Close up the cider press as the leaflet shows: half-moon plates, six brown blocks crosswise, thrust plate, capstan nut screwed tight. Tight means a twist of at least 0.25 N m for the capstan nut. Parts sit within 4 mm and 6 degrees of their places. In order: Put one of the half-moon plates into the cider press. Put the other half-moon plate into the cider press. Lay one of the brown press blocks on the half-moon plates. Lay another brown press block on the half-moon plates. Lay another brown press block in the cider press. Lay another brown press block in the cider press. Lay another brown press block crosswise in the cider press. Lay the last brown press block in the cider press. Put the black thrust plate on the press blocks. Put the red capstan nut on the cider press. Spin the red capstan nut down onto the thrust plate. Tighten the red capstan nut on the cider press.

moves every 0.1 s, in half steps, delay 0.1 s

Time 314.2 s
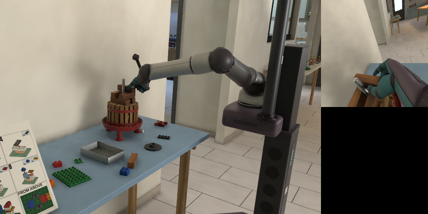C515 R467590665432559544556503583019t515523624i515571625m506543572r490541563l478540557e562539575

R535452476498478496500
R542462460500464498500
R541484448500458498500r500499501l501500501
R531510439500454498500
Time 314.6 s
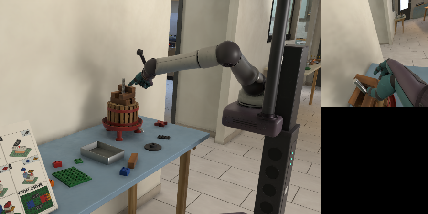C515 R471584661429561536547502588028t515517624i515577625m506543574r490541565l478540559e570530574

R519524439500454498500
R513530441500454498500
R511532444500454498500
R509534446500454498500
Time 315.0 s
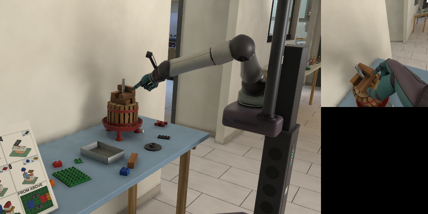C515 R475587649423562516521502598029t515516624i515577625m506543574r490540566l479540559e580525571

R508532450500454498500
R506532450500454498500
R506532452500454498500
R506532452500454498500
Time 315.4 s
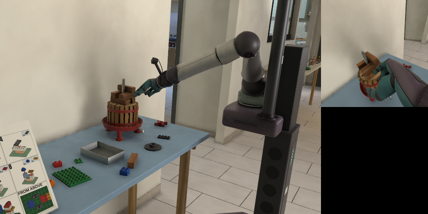C515 R476593639422563495494501600029t515516624i515577625m506543574r490540566l479540559e584521571

R506532452500454498500
R504530452500452500500e485486519
R504530454500452500500e479492519
R504530454500452498500
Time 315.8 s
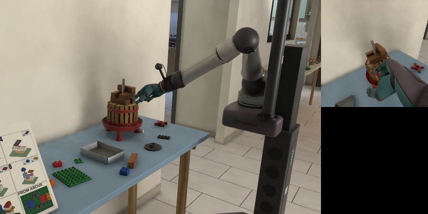C515 R477599630427564474467501594029t515516624i515577625m506543574r490540566l479540559e583518575

R504530452500454498500
R504530452502454498500
R504532452502454500500
R504532450502454500500e461514514
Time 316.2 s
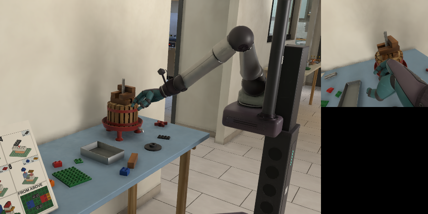C515 R477603622436564458445501584029t515516624i515577625m506543574r490540566l479540559e579517578

R502532450500454500500e459518512
R503532448500454498500e457522512
R503534448502452498500e457524512
R503534446502452498500e457528510
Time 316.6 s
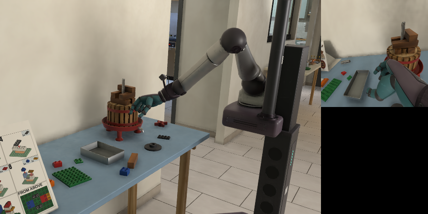C515 R478610612452565441423500563029t515516624i515577625m506543574r490540566l479540559e572520580

R503536444500452500500e458532508
R503536442500454500500e460536506
R503538440502454500500e462538504
R503542434502454500500e464542500
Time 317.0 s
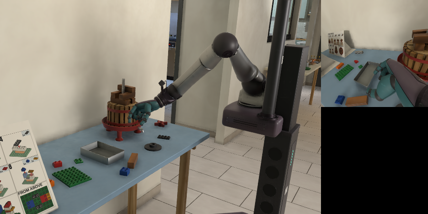C515 R479616602471566431408500539029t515516624i515577625m506543574r490540566l479540559e565525582

R503550434502456500500e464550496
R503560442500466500500e466556494
R504564462500480500500e470558493
R503556480
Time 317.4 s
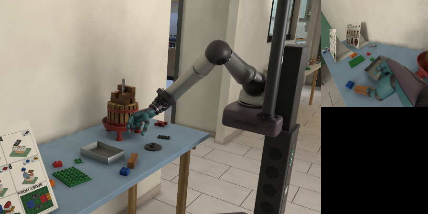C515 R479625590489567427401500515029t515516624i515577625m506543574r490540566l479540559e559533581

R502532492
hold
hold
hold
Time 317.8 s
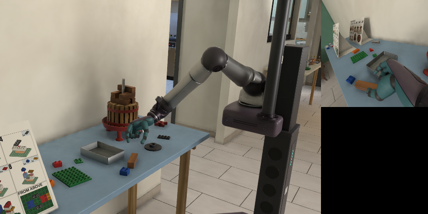C515 R480632587492567426401500511029t515516624i515577625m506543574r490540566l479540559e556539581

R501526486500498500500
R499550474
R497568472e487556487
R499564480t500506500i500496500e486556489
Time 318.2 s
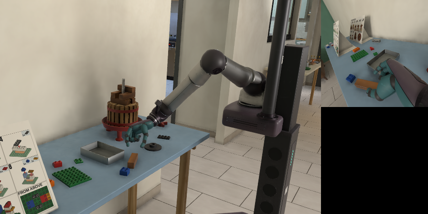C515 R479637585493567426400500510029t515516624i515577625m506543574r490540566l479540559e555541580

R500552490500500502500e488548491
R502540496i500496500e490536496
R502522500t500501500i500499500
Rt500505499i500495499m500500499r500500499l500500499
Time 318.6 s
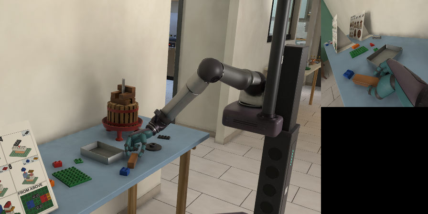C515 R479646583493567426400500510021t515522624i515573625m506543574r490540566l479540559e553549579

Rt500501500i500498500m500501500r500501500l500499500
Rt500504500i500496500r500500499
Rt500499501i500500501m500500501r500500501
R502500500t500504499i500496499m500499500r500500499
Rt500504500i500496500m500500501r500500501
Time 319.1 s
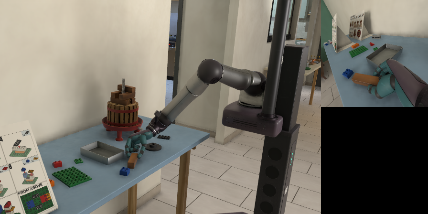C515 R479647583492567426401500510018t515524624i515570625m506543574r490540566l479539559e553551579

Ri500496500
Rt500500501
Rt500502500
Rt500507498i501493498m500500497r500500498l500501498
Rt501513496i502488497r500500497l501500497
R502494500t501513496m500500497l501501497
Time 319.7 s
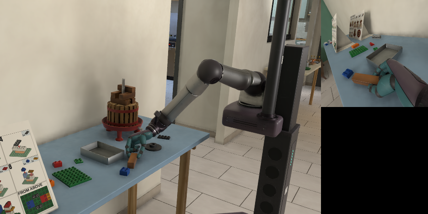C515 R479647583492567426401500510013t515527624i515567625m506544574r490540566l479539559e553551579

R502488500t501514496i502487496m500500497r500500497l501501497
R502476500m500500497r500500497
R504462500m500500497r500500497l500500498
R502446500t501513497m500500497r500500497l500500498e516458501
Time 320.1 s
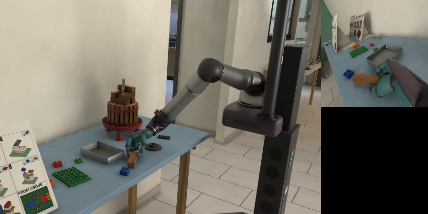C515 R479645583492567426401500510011t515529624i516566625m506544569r490540562l479540555e553549579

R502436500500498500500e520454499
R502442500i501487497m500500497r500501497l500501498
R504462500
Rm500500497r500501498l500501498
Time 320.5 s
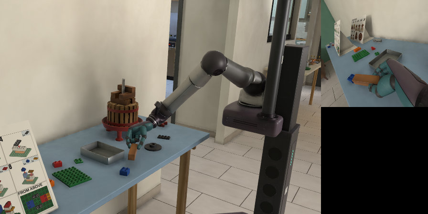C515 R479636583493567426400500509011t515529624i516567625m506544566r490541558l479541553e556542579

R502494500
hold
Rt502513496m500501499r499501499
R500494502500502500500
R494470508500512500500
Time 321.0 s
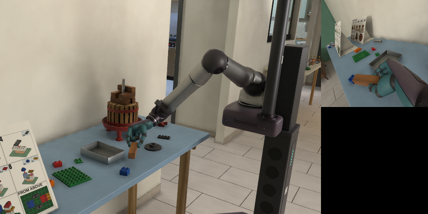C515 R479635583493567426400500509011t515529624i515566625m506544563r490541557l478541551e557541579

R483442513498524500500r500502499l500501500e530454497
R477416517498536500500e548434496
R475406519498542500500e558428495
R475406519498544500500e564426497
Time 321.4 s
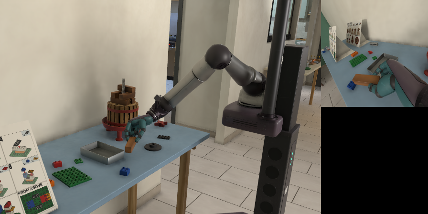C515 R476627584485566427402500521012t515529624i515567625m506545563r490543556l478542551e561534579

R475408517498546500500e564432499
R475412517498546500500e564438501
R477414515498546500500
R477418517498546500500
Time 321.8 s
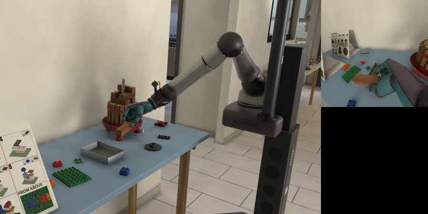C515 R471612587466566433411501546012t515529624i515567625m506545563r490543556l478542551e571522579

R477420515498546500500
R477422515498546502500
R479424517498548502500
R477426517498548502500
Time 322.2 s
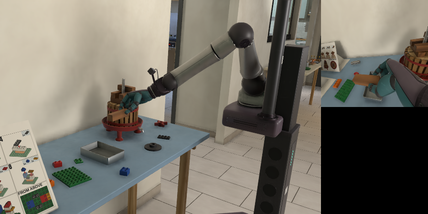C515 R466598591449565443427502568012t515529624i515567625m506545563r490543556l478542551e581513581

R477428519500546500500
R475428523500546500500
R475432527500546502500
R474436531498546502500e498504496
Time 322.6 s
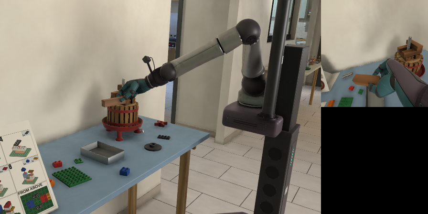C515 R461586595435565459448502585012t515529624i515567625m506545563r490543556l478542551e586510581

R474440535498546502500e488508497
R472444543498546502500e476512499
R472454551498546502500e468522496
R471468559500546502500e458530494
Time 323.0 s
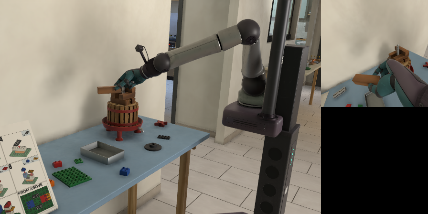C515 R456575601426564478473503596012t515529624i515567625m506545563r490543556l478542551e585511581

R475482567500546502500
R478494573500546502500
R484502575500546502500
R492508580500546502500
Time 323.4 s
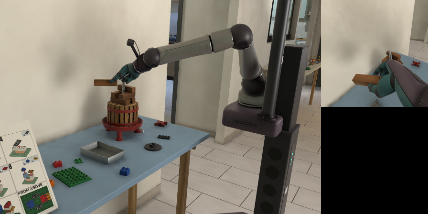C515 R451571612422563498500503600012t515529624i515567625m506545563r490543556l478542551e577516580

R500512580500546502500
R510518585500546504500
R518524585500546504500
R526530585500546502500
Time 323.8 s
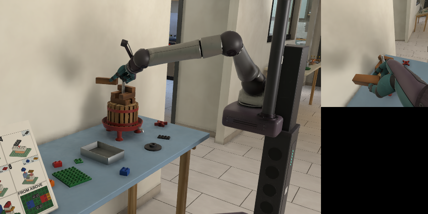C515 R449573625424562517524503597012t515529624i515567625m506545563r490543556l478542551e569523580

R532534588500546502500
R536540588500540502500
R538546584500530502500
R535546568500518500500
